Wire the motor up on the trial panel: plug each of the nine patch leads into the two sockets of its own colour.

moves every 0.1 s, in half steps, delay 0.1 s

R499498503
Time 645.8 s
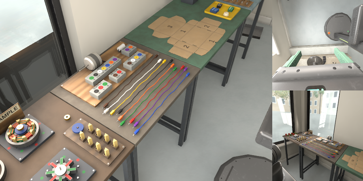C545 R622676326500600500557500582110e659587405

B503502500
B512506499
R498500504 B523513498
B535519497
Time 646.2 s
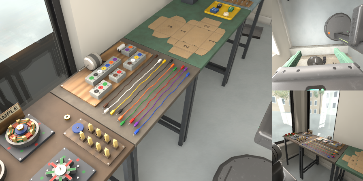C545 R617676327500600500557500582110e654587406

B544525496
B550528496
B554530496
B556531496
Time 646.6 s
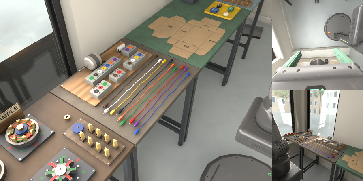C545 R592676330500600500558500581110e630587408

B555530495
B551528495
B544524496
B536520497
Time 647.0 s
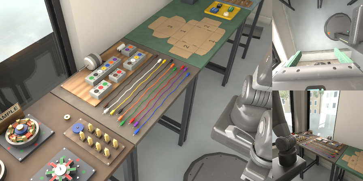C545 R565676333500600500559500581110e605587412

B526514498
B515508499
hold
hold
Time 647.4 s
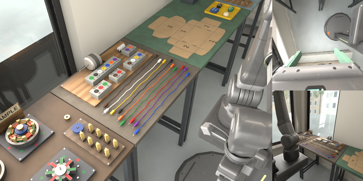C545 R556676335500600500560500580110e596587413

hold
hold
hold
hold
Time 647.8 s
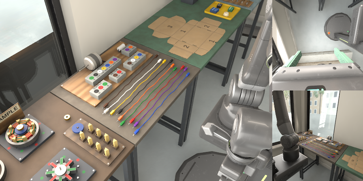C545 R557676335500600500559500580110e597587413

hold
R492498522497504499460
R484496541494508499460
R476494563492514498460
R470494579490518499460
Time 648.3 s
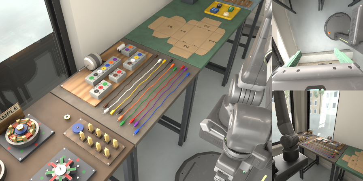C545 R555676340501600498563502578096e597586420

R464492592488520500460
R461492599487520499460
R461492602487522499463
R461492602489522498500
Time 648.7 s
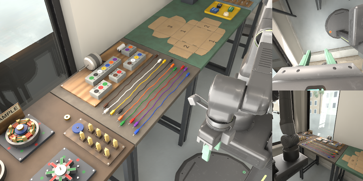C545 R547675359501599488574507567023e603584436

R461492602489522498500
R461492602487522499500
R461492602487522499500
R460492600489522498500
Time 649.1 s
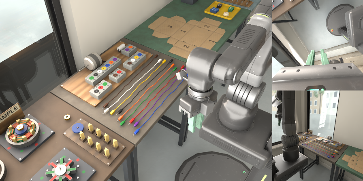C545 R539673381499598478584512553019e612585445

R460494600489522498500
R460494600489524498500
R461492602490524499500
R458492601490522499500
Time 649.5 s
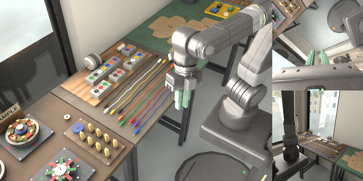C545 R530672402497595470592515537019e617585443

R458492601487522499500
R458494601487522499500
R458494601489522498500
R458494601489522498500
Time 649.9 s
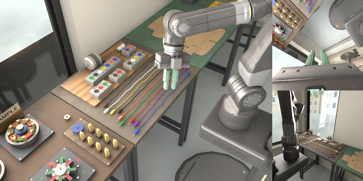C545 R522670424492592461597517520019e613585437

R458494601489522498500
R459492603487522499500
R459492603487522499500
R459494603488524496500
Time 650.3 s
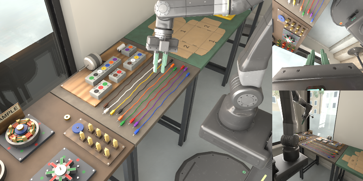C545 R513668445486588454599516502019e600584438

R460494600488524496500
R460494600487522499500
R461494602487522499500
R461494602487522499500
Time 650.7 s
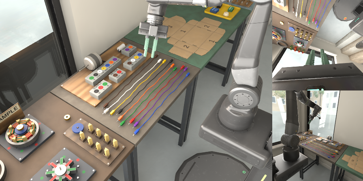C545 R504667467480583449598514484019e585586447

R460492600489524498500
R460492600489524498500
R461492599487522499500
R463494600487522499500
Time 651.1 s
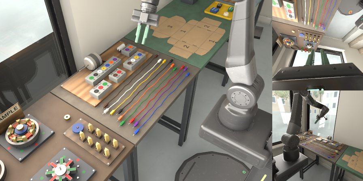C545 R495666489472579445594509466019e574591460

R463492600487524499500
R461492599487524499500
R463492593488522500500
R468494583490520499500
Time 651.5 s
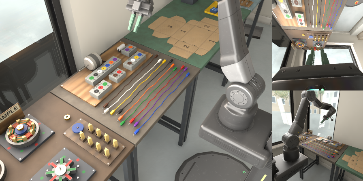C545 R487664511464574443587504450019e564599475

R476494566492516498500
R482494545493512500500
R489496524
hold
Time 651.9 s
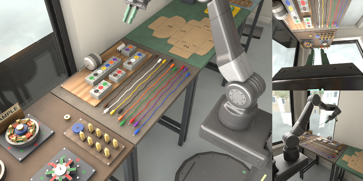C545 R482663524458571443581500441019e560605483

hold
hold
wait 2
R502498496
hold
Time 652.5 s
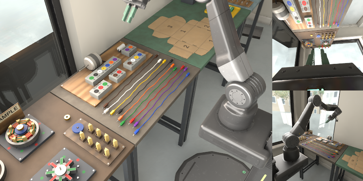C545 R482663525458571443581500441019e561604483

R502498496
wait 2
R502500496
R502508496e500510500
R502520499e500522500
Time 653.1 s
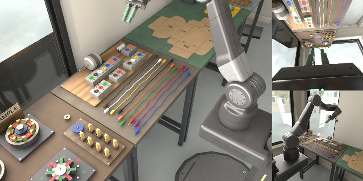C545 R482664524458571443581500441019e561605483

R502530499e498534501
R502538499e498540501
R501548497e498544501
R501550497e498544501
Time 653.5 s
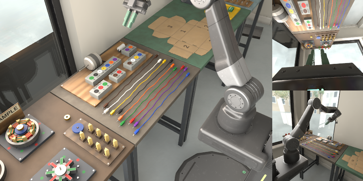C545 R482673524458571443581500441019e561613483

R501544497e498544501
R502540499e500542500
R502540499e500542500
R502540499e500542500
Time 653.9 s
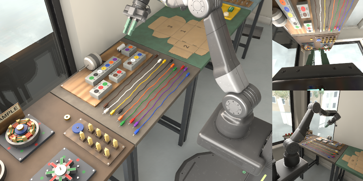C545 R482682524458571443581500441019e560622483

R501538497e500542500
R501538497e500542500
R501540497e498542501
R502540499e498542501
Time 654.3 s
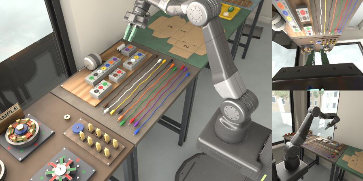C545 R482691524458571443581500441019e560631483

R502540499e500542500
R502540499e500542500
R502538499e500542500
R501536497e500542500
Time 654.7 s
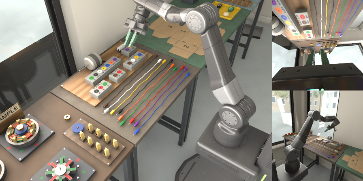C545 R482700524458571443581500441019e560640483

R501540497e500542500
R501540497e500542500
R502538499e500542500
R502536499e500542500
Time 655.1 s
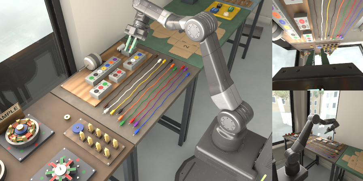C545 R482709524458571443581500441019e560649483

R502530499e500540500
R502522499e502534499
hold
hold
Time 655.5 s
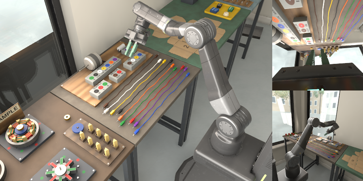C545 R482714524458571443581500441019e561655483

R501500497
R501502497
hold
R501500497500500500504
R495506489
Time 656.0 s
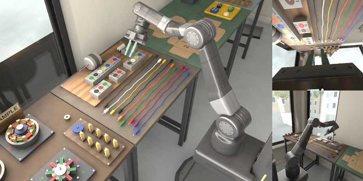C545 R482714524458571443581500441019e561655483

R487514473
R475524454
R466532441
R459542429500502500500
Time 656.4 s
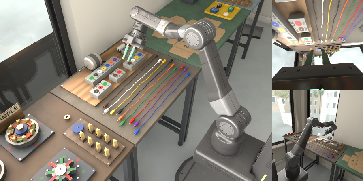C545 R477719516458571443581500441023e559654479

R454546422
R452552419
R453556421
R456562428
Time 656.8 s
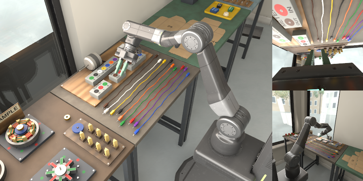C545 R466730499458571443580500440023e554654472

R460566435
R468564447
R476558459501502502500
R484546475
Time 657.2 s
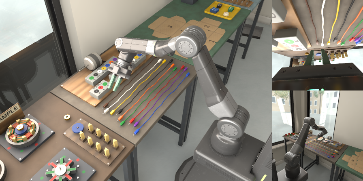C545 R459744488458571443580500440023e548656470

R490532485
R496518493
hold
R502498499
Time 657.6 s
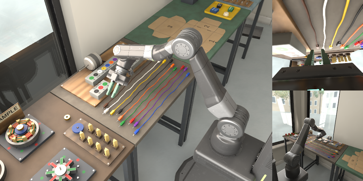C545 R457749485457570443580500440023e546658470

hold
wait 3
R503498501
hold
hold
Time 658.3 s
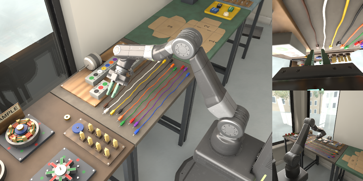C545 R457749486457571444580500440023e546658470

hold
R491512487502498499500
R481526474502496499500
R477532468500494500500
R482530471
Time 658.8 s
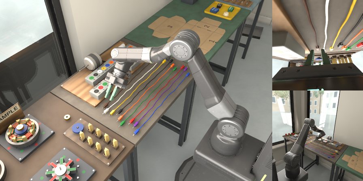C545 R454754481459571443581500442023e542660469

R488528477500498500500
R492522484
R495512492
hold
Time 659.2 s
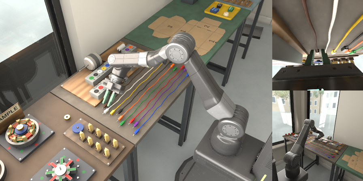C545 R452758478459571442582500442023e539662468

hold
R500502496
R500500496500500500477
R500498496
hold
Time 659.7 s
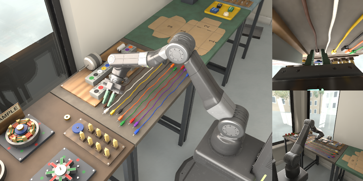C545 R451758478460571442582500442023e539662468

hold
hold
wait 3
R502484506506496501500
R502468511511492502500
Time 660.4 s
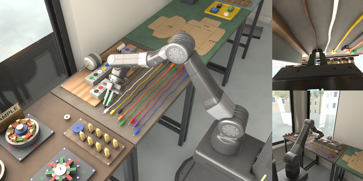C545 R451757478460571443582500443011e540662468

R503452515518488502500
R504442521524484504500
R505432526529480505500
R506432527529478505500
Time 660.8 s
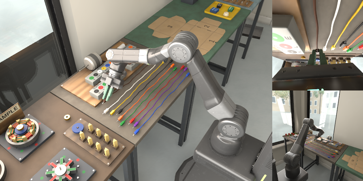C545 R452747482464578450587510452011e544657464

R507438526529478505500
R508450528531478504500
R512462530532480505500
R515472531530480507500
